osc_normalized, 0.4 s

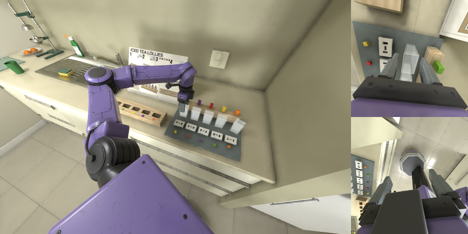R 327 -233 319, 0 0 -100, -57 -82 0, 94. L 472 370 87, 0 0 -100, 91 41 0, 52. Head 46 50. Camera 103 56 567, 44 47 -77, 72 -69 0

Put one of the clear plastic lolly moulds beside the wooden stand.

[0.000, 0.000, 0.000, 0.000, 0.000, 0.000, -1.00, -0.002, 0.003, 0.023, 0.000, 0.000, 0.000, 0.42, 0.000, 0.000]
